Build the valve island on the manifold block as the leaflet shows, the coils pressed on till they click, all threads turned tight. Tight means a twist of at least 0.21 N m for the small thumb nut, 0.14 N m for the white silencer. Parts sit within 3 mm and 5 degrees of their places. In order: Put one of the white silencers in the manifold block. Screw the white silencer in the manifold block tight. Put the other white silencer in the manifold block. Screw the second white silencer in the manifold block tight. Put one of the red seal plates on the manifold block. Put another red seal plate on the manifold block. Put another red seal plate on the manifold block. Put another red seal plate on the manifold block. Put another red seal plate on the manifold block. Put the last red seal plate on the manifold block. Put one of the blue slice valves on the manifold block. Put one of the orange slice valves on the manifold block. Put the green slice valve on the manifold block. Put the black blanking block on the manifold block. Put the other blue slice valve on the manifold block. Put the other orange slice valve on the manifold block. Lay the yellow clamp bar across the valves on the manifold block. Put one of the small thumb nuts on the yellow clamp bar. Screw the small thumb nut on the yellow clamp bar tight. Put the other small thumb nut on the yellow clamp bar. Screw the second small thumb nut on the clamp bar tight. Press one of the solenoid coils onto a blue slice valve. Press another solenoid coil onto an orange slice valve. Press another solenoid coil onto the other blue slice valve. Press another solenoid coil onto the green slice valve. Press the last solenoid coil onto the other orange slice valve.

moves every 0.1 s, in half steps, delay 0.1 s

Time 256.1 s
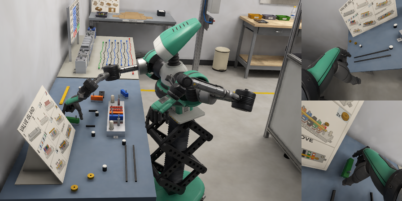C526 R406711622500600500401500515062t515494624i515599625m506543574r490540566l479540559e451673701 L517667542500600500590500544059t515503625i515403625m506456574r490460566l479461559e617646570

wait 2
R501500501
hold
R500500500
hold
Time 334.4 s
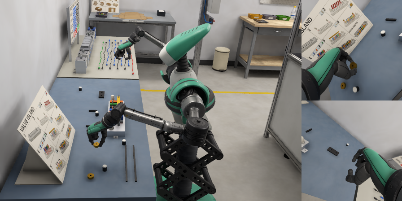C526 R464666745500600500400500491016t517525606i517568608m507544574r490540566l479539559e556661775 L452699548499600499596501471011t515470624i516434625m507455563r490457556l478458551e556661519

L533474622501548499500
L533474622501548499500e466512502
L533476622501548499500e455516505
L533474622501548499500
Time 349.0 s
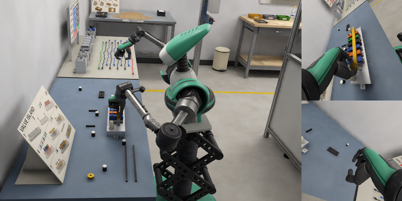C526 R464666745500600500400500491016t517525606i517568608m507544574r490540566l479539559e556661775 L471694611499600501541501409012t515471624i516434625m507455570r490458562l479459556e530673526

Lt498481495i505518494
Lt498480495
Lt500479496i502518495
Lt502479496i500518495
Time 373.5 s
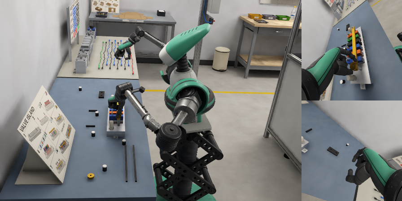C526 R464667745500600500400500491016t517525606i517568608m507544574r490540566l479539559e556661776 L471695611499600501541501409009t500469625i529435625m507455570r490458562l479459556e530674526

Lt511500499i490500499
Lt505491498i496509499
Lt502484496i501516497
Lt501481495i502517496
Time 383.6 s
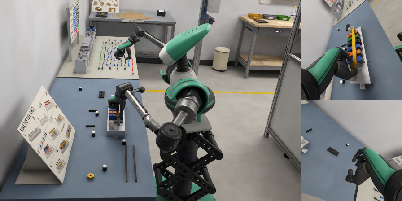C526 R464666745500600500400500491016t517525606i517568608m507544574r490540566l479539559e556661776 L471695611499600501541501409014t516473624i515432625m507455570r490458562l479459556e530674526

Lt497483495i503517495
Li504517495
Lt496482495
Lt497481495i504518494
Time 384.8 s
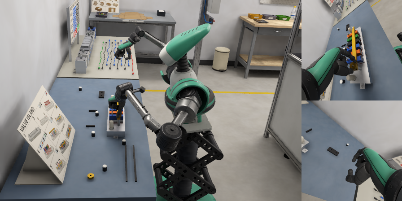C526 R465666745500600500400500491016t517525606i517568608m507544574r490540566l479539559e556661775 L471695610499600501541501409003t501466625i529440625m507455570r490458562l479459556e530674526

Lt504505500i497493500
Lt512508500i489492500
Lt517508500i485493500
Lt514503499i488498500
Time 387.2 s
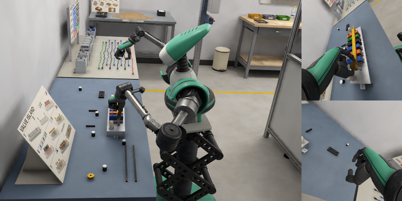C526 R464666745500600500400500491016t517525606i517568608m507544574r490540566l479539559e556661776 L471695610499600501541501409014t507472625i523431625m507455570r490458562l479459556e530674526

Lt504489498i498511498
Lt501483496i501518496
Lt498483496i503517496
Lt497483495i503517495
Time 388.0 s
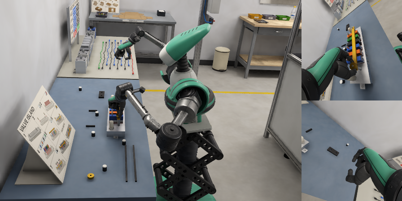C526 R464666745500600500400500491016t517525606i517568608m507544574r490540566l479539559e556661775 L471695610499600501541501409011t513471624i518434625m507455570r490458562l479459556e530674526

Lt499479496
Lt500478496i501518495
Lt502478496i499518494
Lt494494499i504504500
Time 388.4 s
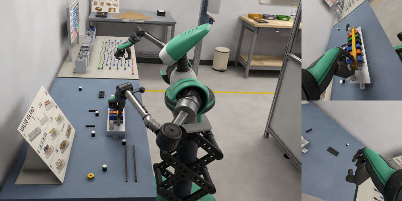C526 R464666745500600500400500491016t517525606i517568608m507544574r490540566l479539559e556661775 L471695610499600501541501409008t507469625i525437625m507455570r490458562l479459556e530674526

Lt494497499i505501500
L500500503500500500500t494500499i505499500
Lt499502500i502496500
L500500500t506506500i495493500
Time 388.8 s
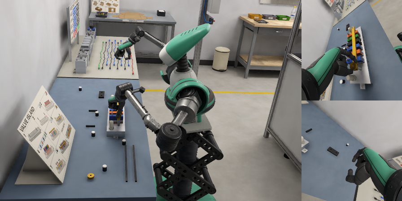C526 R464667745500600500400500491016t517525606i517568608m507544574r490540566l479539559e556661775 L471695611499600501541501409005t499467624i531439625m507455570r490458562l479459556e530674526

Lt513508500i487492500
Lt516507500i484494500
Lt513501499i489499499
Lt507493498i496507498
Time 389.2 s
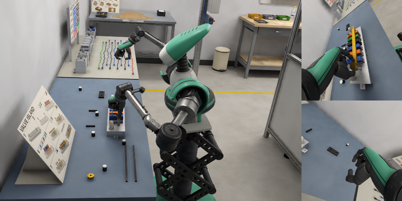C526 R464666745500600500400500491016t517525606i517568608m507544574r490540566l479539559e556661776 L471695611499600501541501409017t511474625i520430625m507455570r490458562l479459556e530674526

Lt502485497i501515497
Lt501482496i502517496
Lt497484496i502516496
Lt497484496i503516496
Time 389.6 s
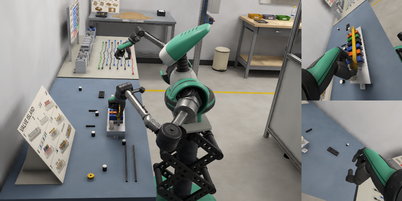C526 R464666745500600500400500491016t517525606i517568608m507544574r490540566l479539559e556661775 L471695610499600501541501409011t516471624i515434625m507455570r490458562l479459556e530674526

Lt496483495i504516495
Lt497482495i505517495
Lt496481495
Lt496479496i503518495
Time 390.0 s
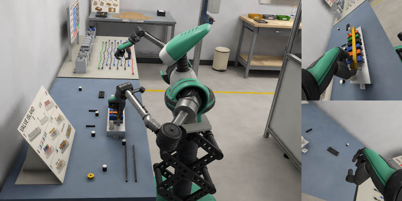C526 R464666745500600500400500491016t517525606i517568608m507544574r490540566l479539559e556661775 L471695610499600501541501409011t514471624i520435625m507455570r490458562l479459556e530674526

Li502518495
Lt498478496i502519495
Li499519494
Lt500485497i499513496
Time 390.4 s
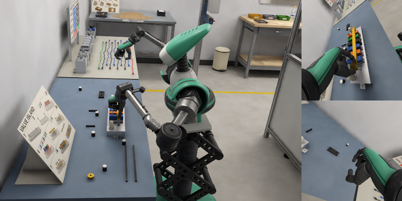C526 R465666745500600500400500491016t517525606i517568608m507544574r490540566l479539559e556661775 L471695610500600500541501409007t509469626i528440625m507455570r490458562l479459556e530674526

Lt494492498i501502499
Lt490498498i505496500
Lt491499498i503494500
Lt500503499i498492501
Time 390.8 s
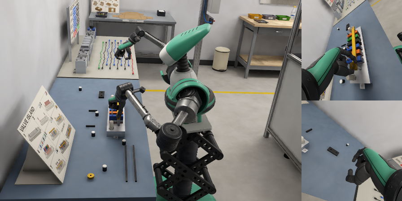C526 R464666745500600500400500491016t517525606i517568608m507544574r490540566l479539559e556661775 L471695610499600500541501409006t501468625i531440625m507455570r490458562l479459556e530674526

Lt509507499i490491500
Lt514507500i486493500
Lt499499500i501501500
Lt500500501i499501501m500501502r500501501
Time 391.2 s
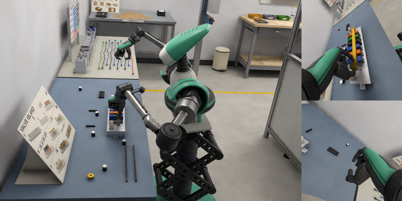C526 R464666745500600500400500491016t517525606i517568608m507544574r490540566l479539559e556661776 L471695611499600501541501409016t510474624i520430625m507455570r490458562l479459556e530674526

Lt506502500i496500500m499501504r500500502l500500502
Li492498500r500500502
Lt506503499m500500502r500500502
L500500500500496500500i497499500l500501501
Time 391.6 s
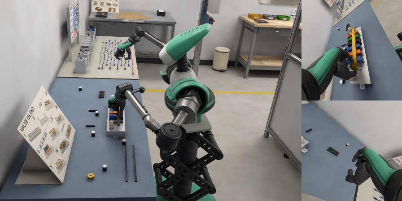C526 R464666745500600500400500491016t517525606i517568608m507544574r490540566l479539559e556661776 L471695611499600501541501409017t514475625i518430626m506456574r490458564l478459558e530674526

L500500500500484500500i498500500r500501501
L500500500500474500500r500501501
L499502499500472500500r500501501l501501501
L499502499499476499500
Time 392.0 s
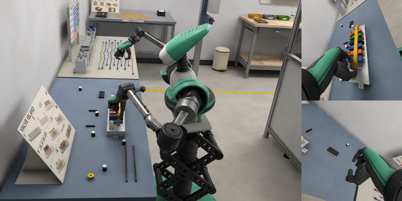C526 R464666745500600500400500491016t517525606i517568608m507544574r490540566l479539559e556661775 L471695610499600501552501415018t515476624i515430626m506456574r490459565l478460559e531673526

L500502500499486499500r500500501
L500500500500494500500
hold
hold
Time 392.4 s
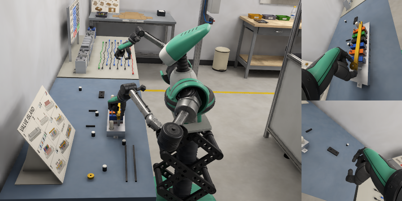C526 R464667745500600500400500491016t517525606i517568608m507544574r490540566l479539559e556661775 L470696610500600500560500420018t515476624i515430626m506456574r490460566l479461560e532673525

hold
Lt500496501i500505500
L500498500500502500500i500506500
Lt500495500i500506500
Lt500498499i500503499
Lt501484495i502516495m500500499r500500499l500500499
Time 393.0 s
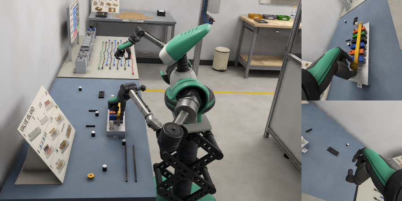C526 R464667745500600500400500491016t517525606i517568608m507544574r490540566l479539559e556661775 L470696610500600500559500420014t515474625i515433626m506456574r490460566l479461560e532673525

Lt503471489i505528488m500500497r500500497l500500497
Lt504462483i507537482
Lm500500497r500500497l501500497
Lt503464484m500500497r500500497l501499497
Lm500500497
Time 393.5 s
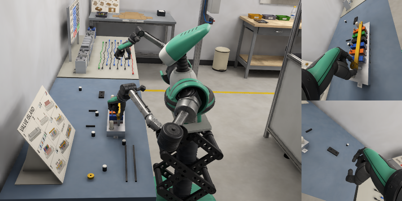C526 R464667745500600500400500491016t517525606i517568608m507544574r490540566l479539559e556661775 L470696610500600500560500420010t516471624i516435625m507456571r490460563l479461557e532673525

Lm500500497r500500497l500500498
Lm500500497l500500498
L501498499499502501500t504471489i505529488m500500497r500499497l500500498
L500498500499514501500t502479493i503522492m500500497l500499498
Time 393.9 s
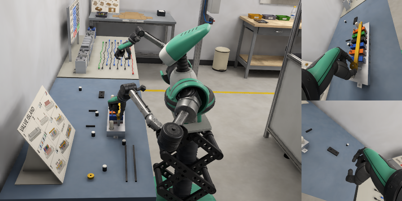C526 R464666745500600500400500491016t517525606i517568608m507544574r490540566l479539559e556661775 L470696610500600500559500420011t515471624i515435625m507456567r491460559l479460554e532673525

L500498500500526500500t502484495i503517494m500500497r499499497l500499498
L500498500501532499500i503517495
L501498501500534500500t500481494i503520493m500499498r499499499l500499499
L501498501500534500500t499478493i504524492m500499499r500498499
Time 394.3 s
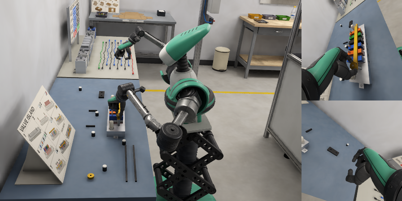C526 R464666745500600500400500491016t517525606i517568608m507544574r490540566l479539559e556661776 L470696610500600500547500411012t517471624i515434625m507456563r490459556l479459551e530674526

L503498500500534500500t499474491i505527490
L504498501500536500500t499471489i506531487
L504498501499536499500t500468487i506534484
L503498500499534499500t500470487i505533485
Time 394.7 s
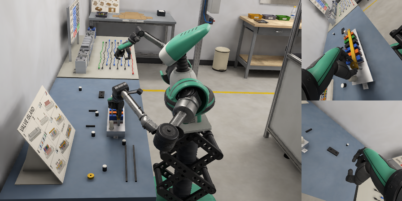C526 R464667745500600500400500491016t517525606i517568608m507544574r490540566l479539559e556661775 L470696610499600500523500403011t517470624i516434626m507455562r490457556l478458551e527676528

L501498501500534500500t499476491i505527489
L500498500500534500500t499472489i505530487
L500498500500532500500t499469487i506533485
L503498500500520500500t498466485i506536482e488498508
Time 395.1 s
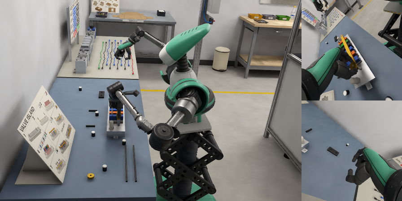C526 R464667745500600500400500491016t517525606i517568608m507544574r490540566l479539559e556661775 L470696610499600500499500400010t519470624i516435625m507455562r490457556l478458551e522677531

Li507536482
Lt496466484
hold
L501498499499504499500
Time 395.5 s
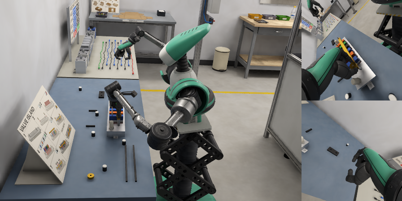C526 R464667745500600500400500491016t517525606i517568608m507544574r490540566l479539559e556661775 L470696610499600500490500400010t520469624i515435625m507455562r490457556l478458551e521677532

L500498500499512499500
L501498501500522500500t495467485
L503498500500528500500
L501498499500528500500
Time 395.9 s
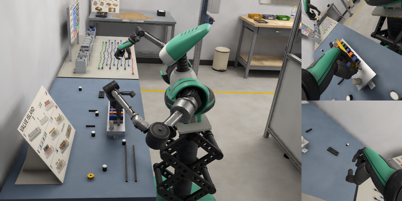C526 R464667745500600500400500491016t517525606i517568608m507544574r490540566l479539559e556661775 L470696610499600500480500402010t520469624i515435625m507455562r490457556l478458551e519678534

L501498499500518500500t494467485
hold
hold
L501498499499512499500t492467485i507537482
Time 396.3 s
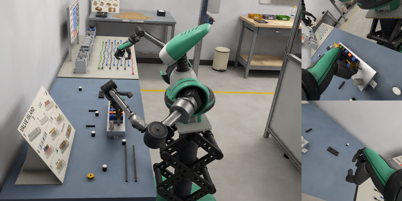C526 R464667745500600500400500491016t517525606i517568608m507544574r490540566l479539559e556661775 L470696610499600500471500404009t520469624i515435625m507455562r490457556l478458551e516678535

L500498500499520499500
L500498500500516500500
hold
hold
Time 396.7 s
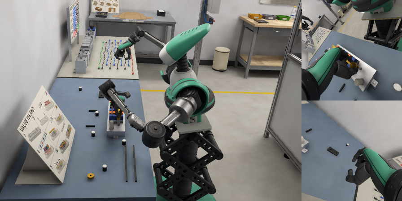C526 R464667745500600500400500491016t517525606i517568608m507544574r490540566l479539559e556661775 L470696610500600500463500407010t520469624i515435625m507455562r490457556l478458551e514679537

Lt497475491i506529488
Lt497491497i502511497
Lt500501500i500499500
Lt499501500i500499500
Lt499502500i500499500
Lt499502500i500499500
Lt498507500i500495500m500501502r500501501l500501501
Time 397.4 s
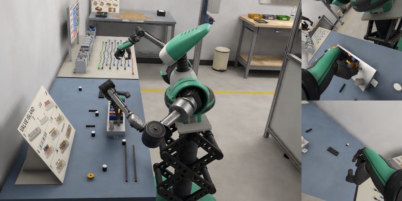C526 R464666745500600500400500491016t517525606i517568608m507544574r490540566l479539559e556661775 L470695610500600500462500408014t521472624i515432626m507455562r490457556l478458551e514679537

Lt497510500i501490500m500501506r500501502l501503503
Lt496508500i501493500r500501505l501502505
Lt496504500i500498500m500500506r500501504
Lm499500506r500501507
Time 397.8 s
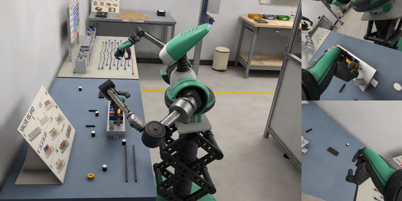C526 R464667745500600500400500491016t517525606i517568608m507544574r490540566l479539559e556661775 L470695610500600500462500408026t517481624i515423626m507456568r490458559l479461555e514679537

Lm499500505r500501505l500500502
Lr500501504
Lm500500502l500500502
L501496499
L501480499l500500502
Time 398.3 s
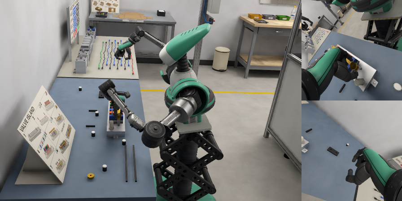C526 R464667745500600500400500491016t517525606i517568608m507544574r490540566l479539559e556661775 L470695610500600500462500408026t515482624i515424626m506457573r490460565l478461557e514679537

L500466494500498500500
L496466478500490500500
L492476458500480500500
L488492430500466500500e550482459
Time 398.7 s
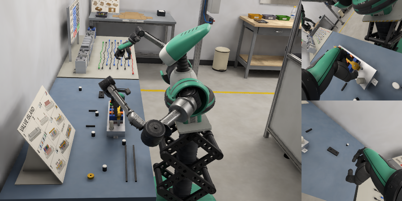C526 R464667745500600500400500491016t517525606i517568608m507544574r490540566l479539559e556661775 L470690608500600500464500407026t515482624i515424626m506457574r490460566l478461559e514677537

L484508407500454500500e573482450
L481520393500448500500e587482449
L479524389500446500500
L479528389500446500500
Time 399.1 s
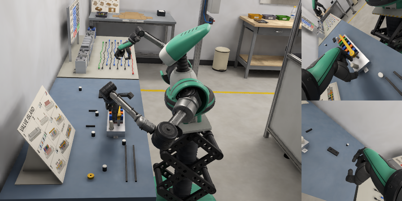C526 R464666745500600500400500491016t517525606i517568608m507544574r490540566l479539559e556661775 L467691591500600500494500400026t515482624i515424626m506457574r490460566l478461559e528673527

L479528389500446500500
L479526389499444501500
L479526389499444501500
L479526389500446500500
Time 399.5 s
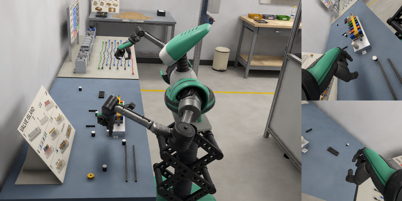C526 R464667745500600500400500491016t517525606i517568608m507544574r490540566l479539559e556661775 L462697567500600500534500406026t515482624i515424626m506457574r490460566l478461559e545668521

L479526389500446500500
L479526389499444501500
L479528389499444501500
L478528391499446501500
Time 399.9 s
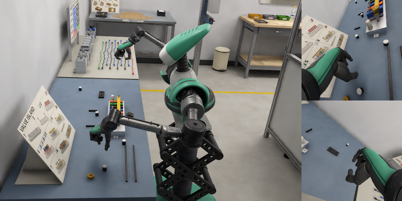C526 R464666745500600500400500491016t517525606i517568608m507544574r490540566l479539559e556661775 L457703544500600501568500427026t515482624i515424626m506457574r490460566l478461559e554663519

L478526393500448500500
L481522402499452499500
L483522417497458500500
L489518441499470501500
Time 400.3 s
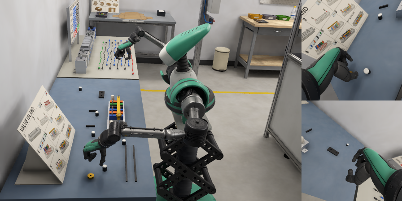C526 R464666745500600500400500491016t517525606i517568608m507544574r490540566l479539559e556661775 L452708521500600501591500458026t515482624i515424626m506457574r490460566l478461559e556662519

L491514462499480501500
L495508482499490501500
L497504494500496500500
hold
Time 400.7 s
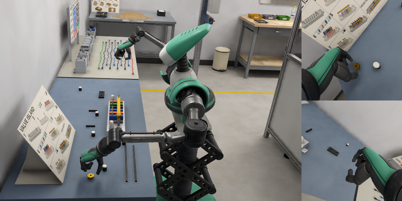C526 R464666745500600500400500491016t517525606i517568608m507544574r490540566l479539559e556661775 L450711512500600500596501473026t515482624i515424626m506457574r490460566l478461559e555663519

L500500500
hold
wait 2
L497506506
L496512510499500499500
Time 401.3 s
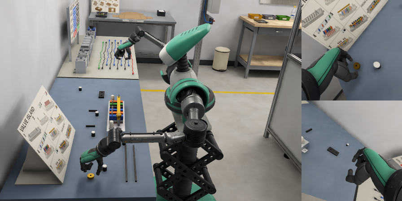C526 R464666745500600500400500491016t517525606i517568608m507544574r490540566l479539559e556661775 L450711511500600500597500474026t515482624i515424626m506457574r490460566l478461559e555663519

L496520507
L499524501
L501522499
L501514499
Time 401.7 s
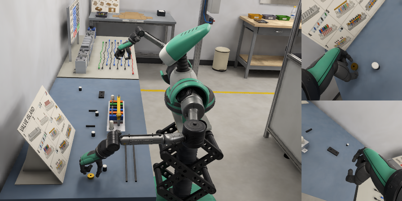C526 R464667745500600500400500491016t517525606i517568608m507544574r490540566l479539559e556661775 L449716513500600500597499474026t515482624i515424626m506457574r490460566l478461559e554664519

L500506500
hold
hold
hold
Lt499495500i500506500
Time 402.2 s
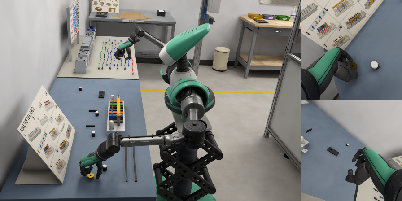C526 R464666745500600500400500491016t517525606i517568608m507544574r490540566l479539559e556661775 L449717513500600500597500474026t515482624i515424626m506457574r490460566l478461559e554664519

hold
L500500500t500496500i500506500
Lt500496500i500506500
Li500506500
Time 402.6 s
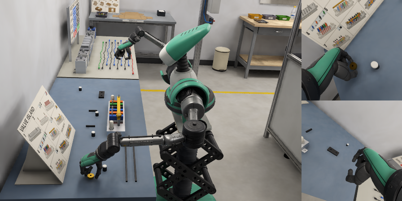C526 R464666745500600500400500491016t517525606i517568608m507544574r490540566l479539559e556661775 L449717513500600500597500474019t515477624i515430626m506457574r490460566l478461559e554664519

Lt500496500i500507499
Lt500496500i500502499
Lt501496499i501506498
Lt501491498i502510498m500500497r500499498l501500498
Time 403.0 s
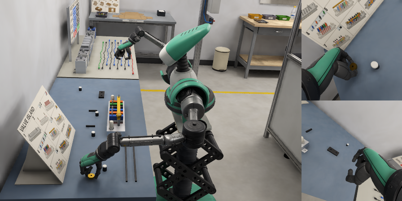C526 R464666745500600500400500491016t517525606i517568608m507544574r490540566l479539559e556661775 L449717513500600500597500474015t515475625i515434625m506456574r490460566l478461559e554664519

Lt501488497i502514497r500500497
L500490500t501487497m500500497r500500497l501499497
L500476500t501486497i501514496m500500497r500500497
L500464500t501491498i501509498m500500497r500500497l501500498
